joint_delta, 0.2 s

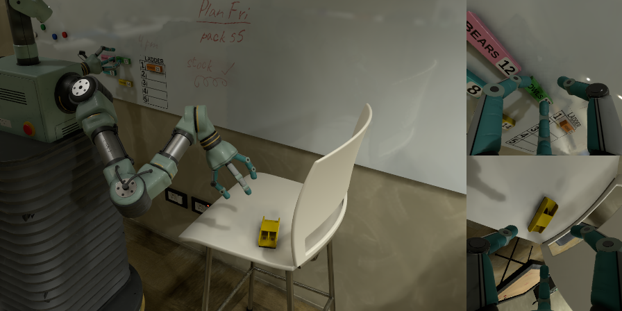R joints -49 43 76 131 92 -134 103, 127 -675 861, 11 -56 -82, 25 -79 57, 95, tips 0 -56 146, 48 28 146, -48 28 146. L joints 72 55 -86 90 -50 -31 -35, 727 295 998, 94 -30 16, -16 2 99, 50, tips 0 33 147, 29 -16 146, -28 -17 147. Torso joints 264. Base. Camera -886 -1164 1521, 80 41 -44, 46 -89 0

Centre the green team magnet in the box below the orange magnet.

R500500500500500500500501t500500500i500500500m500500500 L502490500485494507502501i500500500m500501500 B500500500
